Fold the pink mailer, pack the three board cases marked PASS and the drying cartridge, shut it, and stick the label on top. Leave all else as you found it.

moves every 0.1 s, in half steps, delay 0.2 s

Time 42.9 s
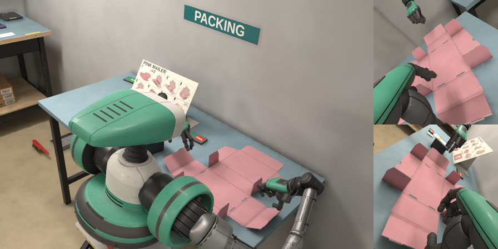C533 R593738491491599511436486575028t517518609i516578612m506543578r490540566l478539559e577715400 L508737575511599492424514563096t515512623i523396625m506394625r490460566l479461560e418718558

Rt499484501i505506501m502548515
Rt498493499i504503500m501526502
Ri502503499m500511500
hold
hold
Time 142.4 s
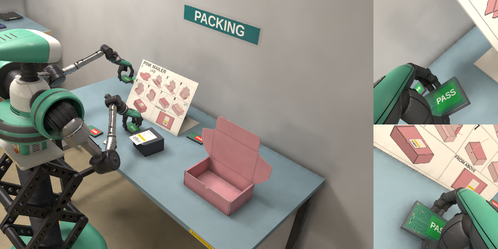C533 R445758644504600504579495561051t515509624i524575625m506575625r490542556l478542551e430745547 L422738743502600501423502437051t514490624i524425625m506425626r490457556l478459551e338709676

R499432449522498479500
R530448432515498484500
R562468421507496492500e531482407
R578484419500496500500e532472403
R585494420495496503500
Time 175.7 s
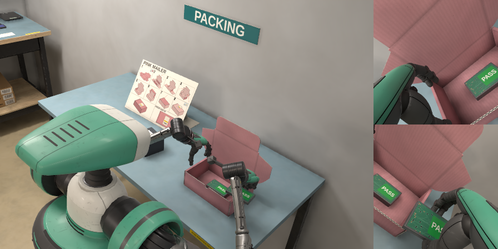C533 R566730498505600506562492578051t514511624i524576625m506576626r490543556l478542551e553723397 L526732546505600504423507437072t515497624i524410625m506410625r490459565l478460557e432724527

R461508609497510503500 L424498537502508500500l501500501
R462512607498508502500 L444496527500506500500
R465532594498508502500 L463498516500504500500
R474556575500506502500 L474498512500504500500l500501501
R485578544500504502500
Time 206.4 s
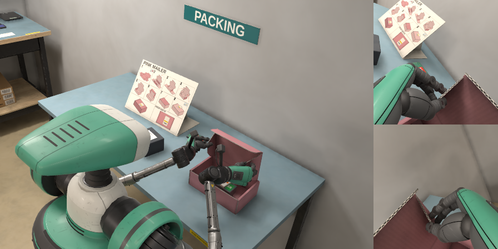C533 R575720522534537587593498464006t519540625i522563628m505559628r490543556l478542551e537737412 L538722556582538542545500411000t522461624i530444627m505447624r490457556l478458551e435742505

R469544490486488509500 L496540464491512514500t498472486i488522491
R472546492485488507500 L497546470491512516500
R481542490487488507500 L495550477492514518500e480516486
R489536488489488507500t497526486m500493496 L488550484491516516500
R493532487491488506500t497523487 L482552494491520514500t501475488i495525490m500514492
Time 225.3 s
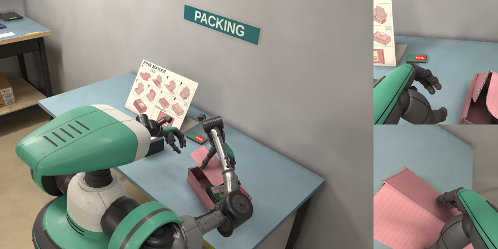C533 R543723523475596488587528542096t515488623i521606624m504607625r487607622l473603603e549696437 L509729557554582481467500406033t515477624i524429626m506429625r490460566l478461560e399727526

R500502500500502500500t500505501i500499500r500494500l500495503
R500504500503502495500t500511501m500499500r500489500l500491505
R498508498506502489500t500506502i500497501m500497501r500495500l499498501
R495514497510500479500t500504501i500497501m500496501
R493516497511500477500t500506502i500493502m500494501r500499500l500502499e509506486
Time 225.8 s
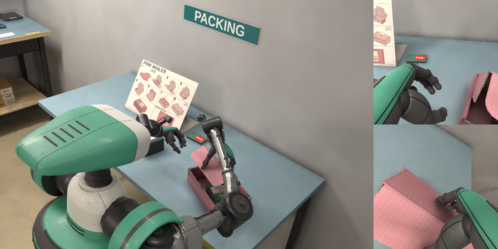C533 R544724523477597489587526541096t515493624i521603625m504606625r487599622l473597606e549696437 L509729557554582481467500406033t515477624i524429626m506429625r490460566l478461560e399727526

R496516499511500477500i500495501m500495500r500499500l500498501
R498514498509500477500
R498516498509500477500r500499500
R498516498510500479500
R500516498510500479500i500502499
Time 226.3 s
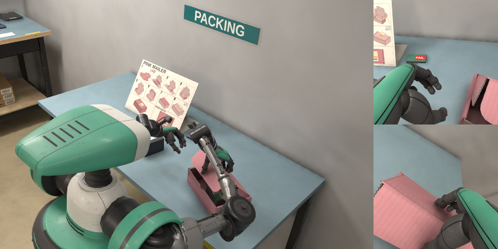C533 R543727523496600498590504543086t515496625i521596627m504599626r487599622l472597606e551698434 L508729557554582481467500406033t515477624i524429626m506429625r490460566l478461560e399727526

R500516498510500479500t500504501r500499500
R500514500508500480500
R502512500508502482500t500503501i500503499r500499500
R502512502508502482500r500499500
hold
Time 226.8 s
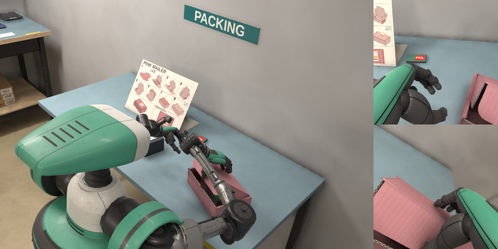C533 R543730523513599506589485543084t515498626i521593628m504599626r488598622l472597606e551700432 L508729557554582481467500406033t515477624i524429626m506429625r490460566l478461560e399727526

Rr500499500
Rr500499500
hold
Rr500499500
Rt502504499i501507498m500486499r500490500
Rt502505499
hold
Rm500490500r500496500
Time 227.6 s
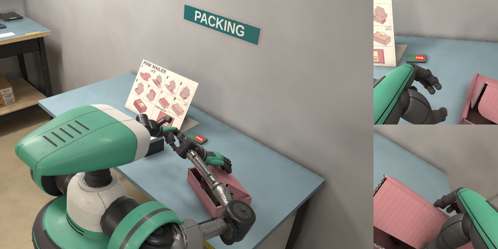C533 R544731523519598509589479541082t515498626i521593628m504596626r488593622l472597606e551701432 L508729557554582481467500406033t515477624i524429626m506429625r490460566l478461560e399727526

R500500498m499487500r500495500
Rm499486499r500494500
Rm499486498r500494500
R500502500500500500500
hold
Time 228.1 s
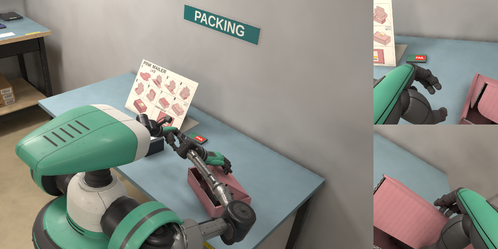C533 R544731523520598509588478541078t516497624i521595627m503586626r488584621l472597606e551700432 L509729557554582481467500406033t515477624i524429626m506429625r490460566l478461560e399727526

hold
hold
R491512496504500491500
R486522493508500482500
R484528491511500477500
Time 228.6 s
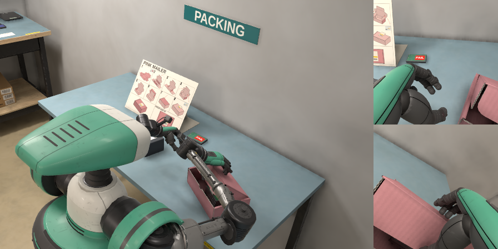C533 R544731523520597510588478541077t516497624i521595627m503583625r488581621l472597606e551700431 L509729557554582481467500406033t515477624i524429626m506429625r490460566l478461560e399727526

R486528493509500477500e497508503
R489526494508500480500
R491522496507500484500
R493518497506502489500
R495514497503500493500
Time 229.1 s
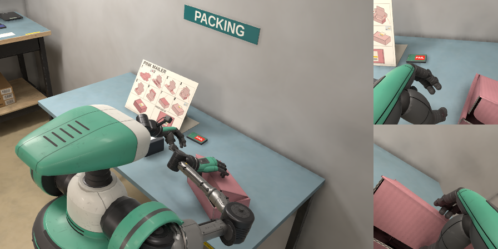C533 R542736522537591517582459539077t516497624i521595627m503582625r488580621l472597606e551703432 L508729557554582481467500406033t515477624i524429626m506429625r490460566l478461560e399727526

R498508498501500496500
hold
hold
R498504498498500509500
R495506497493500516500
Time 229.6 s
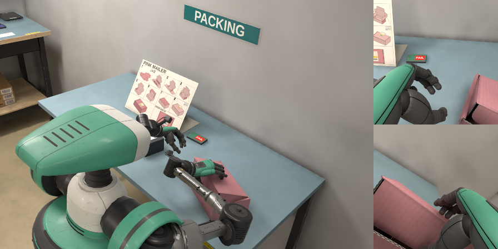C533 R541738522543588520579452538076t516497624i521595627m503582625r488580621l472597606e550704432 L508729557554582481467500406033t515477624i524429626m506429625r490460566l478461560e399727526

R495506497491500525500
R493504497488500527500
R493504497487500532500
R493508497485500534500
R498510498485500536500t500504500i500501500m503508501r500506500e502500498
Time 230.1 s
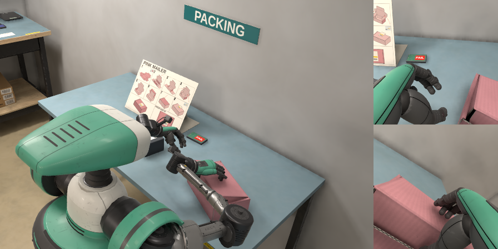C533 R540739522531594515585466540076t516498624i521595627m503582625r488580621l472597606e550704431 L509729557554582481467500406033t515477624i524429626m506429625r490460566l478461560e399727526

R498512498485500536500t501506499m505513501
R500512500487500532500t501508499m506515501
R500514502488500529500t501507499m504512501
R503514503489500525500t501508498m500505501
R504512501492500520500t501506498i500503499m496497501
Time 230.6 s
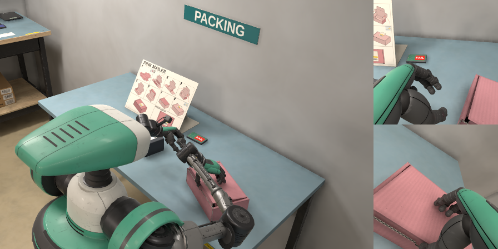C533 R538741521503600503590496542074t517505624i521596627m507591625r488586621l472597606e550705431 L508729557554582481467500406033t515477624i524429626m506429625r490460566l478461560e399727526

R504510501493500516500
R502512500494500511500i501505499
hold
R499516496497500505500
Ri500502499
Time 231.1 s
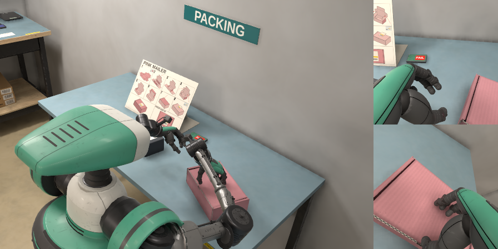C533 R538742521489599497590511542067t519513622i521597627m506594625r488586621l472597606e550705431 L508729557554582481467500406033t515477624i524429626m506429625r490460566l478461560e399727526

Ri499500500m499498502
Rm499499502
Ri500501500 Le505508495
Le522528481
Ri501504499m499497502 Le538548467
Ri501505498m499497501 L504500499e548554459
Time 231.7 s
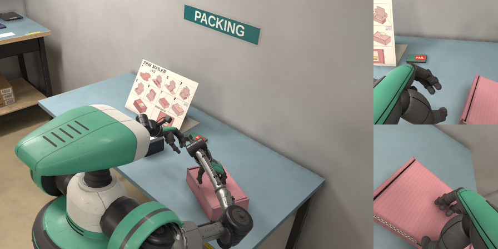C533 R538742521489599497590511543068t519514621i521599626m506594625r488586621l472597606e550705431 L508729557554582481467500406033t515477624i524429626m506429625r490460566l478461560e399727526

Le552552456
Le555546453
Le559542450
Ri500505499 Le553534453
Ri501505498
